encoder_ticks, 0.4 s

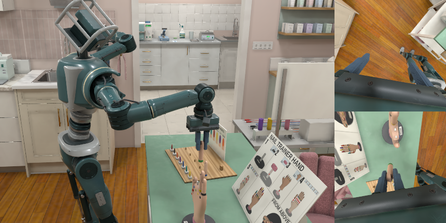R joints 101 104 -88 90 -92 103 -89, 278 -622 268, 1 1 -100, -97 26 0, 17. L joints 112 -9 79 107 64 97 79, 294 494 377, 0 0 -100, 0 -100 0, 110. Torso joints 495. Base. Camera -385 -1530 801, 46 82 -33, 87 -49 1
3199,3227,1046,3075,1002,3214,1038,17,3328,1945,2949,3262,2782,3146,2943,110,495,0,0,2048

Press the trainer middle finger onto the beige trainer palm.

3200,3228,1172,2915,933,3321,869,0,3323,1944,2953,3268,2787,3141,2941,110,499,0,0,2048
